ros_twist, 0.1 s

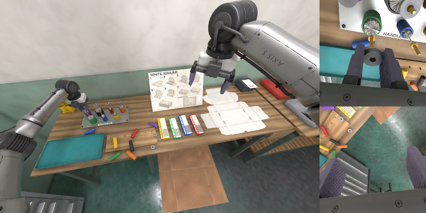R 582 19 491, 0 0 -100, 0 -100 0, 94. L 454 674 168, 0 -1 -100, 57 -82 0, 26. Camera 230 33 741, 59 27 -76, 42 -91 0

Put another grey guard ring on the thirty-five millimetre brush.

right_twist: {linear: {x: 0.000, y: 0.000, z: 0.000}, angular: {x: 0.00, y: 0.00, z: 0.00}}
right_gripper: {position: 0.094}
left_twist: {linear: {x: 0.002, y: -0.005, z: -0.026}, angular: {x: 0.00, y: 0.00, z: 0.00}}
left_gripper: {position: 0.016}
